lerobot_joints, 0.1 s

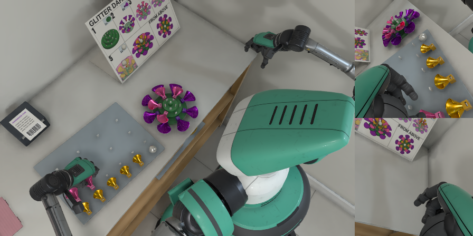R joints 104 103 -65 138 -92 80 -143, 387 -331 1032, -1 -1 -100, 100 -1 -1, 52, tips 15 1 125, 15 92 126, 6 43 74, -10 40 66, -22 39 59. L joints 122 104 -109 110 121 -78 -72, 375 397 896, 2 0 -100, -26 97 -1, 12, tips 15 -28 124, 15 -66 125, 6 -43 74, -10 -40 66, -21 -39 59. Torso joints 190. Camera 27 384 1938, 31 -32 -89, -59 -80 8
{"right_j1.pos": 104.0, "right_j2.pos": 102.8, "right_j3.pos": -65.2, "right_j4.pos": 137.6, "right_j5.pos": -91.6, "right_j6.pos": 79.7, "right_j7.pos": -143.4, "right_grip.pos": 54, "right_thumb_x.pos": 14.6, "right_thumb_y.pos": 1.2, "right_thumb_z.pos": 124.8, "right_index_x.pos": 15.0, "right_index_y.pos": 92.2, "right_index_z.pos": 125.9, "right_middle_x.pos": 6.2, "right_middle_y.pos": 43.5, "right_middle_z.pos": 74.5, "right_ring_x.pos": -9.8, "right_ring_y.pos": 40.2, "right_ring_z.pos": 65.9, "right_little_x.pos": -21.5, "right_little_y.pos": 39.3, "right_little_z.pos": 59.5, "left_j1.pos": 121.9, "left_j2.pos": 103.6, "left_j3.pos": -109.3, "left_j4.pos": 109.6, "left_j5.pos": 120.7, "left_j6.pos": -78.4, "left_j7.pos": -71.7, "left_grip.pos": 12, "left_thumb_x.pos": 15.2, "left_thumb_y.pos": -28.1, "left_thumb_z.pos": 124.2, "left_index_x.pos": 14.9, "left_index_y.pos": -65.9, "left_index_z.pos": 125.4, "left_middle_x.pos": 6.3, "left_middle_y.pos": -43.3, "left_middle_z.pos": 73.9, "left_ring_x.pos": -9.8, "left_ring_y.pos": -40.2, "left_ring_z.pos": 66.0, "left_little_x.pos": -21.1, "left_little_y.pos": -39.2, "left_little_z.pos": 59.5, "t1.pos": 189.7}

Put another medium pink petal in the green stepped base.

{"right_j1.pos": 104.0, "right_j2.pos": 102.8, "right_j3.pos": -65.2, "right_j4.pos": 137.5, "right_j5.pos": -91.6, "right_j6.pos": 79.7, "right_j7.pos": -143.4, "right_grip.pos": 54, "right_thumb_x.pos": 15.3, "right_thumb_y.pos": 1.0, "right_thumb_z.pos": 124.1, "right_index_x.pos": 14.9, "right_index_y.pos": 92.3, "right_index_z.pos": 125.9, "right_middle_x.pos": 6.3, "right_middle_y.pos": 43.5, "right_middle_z.pos": 74.6, "right_ring_x.pos": -9.9, "right_ring_y.pos": 40.3, "right_ring_z.pos": 66.4, "right_little_x.pos": -21.2, "right_little_y.pos": 39.1, "right_little_z.pos": 59.9, "left_j1.pos": 119.8, "left_j2.pos": 102.6, "left_j3.pos": -110.6, "left_j4.pos": 106.3, "left_j5.pos": 121.5, "left_j6.pos": -80.5, "left_j7.pos": -78.6, "left_grip.pos": 12, "left_thumb_x.pos": 15.3, "left_thumb_y.pos": -28.1, "left_thumb_z.pos": 124.2, "left_index_x.pos": 14.7, "left_index_y.pos": -65.7, "left_index_z.pos": 125.4, "left_middle_x.pos": 6.2, "left_middle_y.pos": -43.4, "left_middle_z.pos": 74.1, "left_ring_x.pos": -9.9, "left_ring_y.pos": -40.2, "left_ring_z.pos": 65.7, "left_little_x.pos": -20.6, "left_little_y.pos": -39.2, "left_little_z.pos": 59.2, "t1.pos": 189.6}
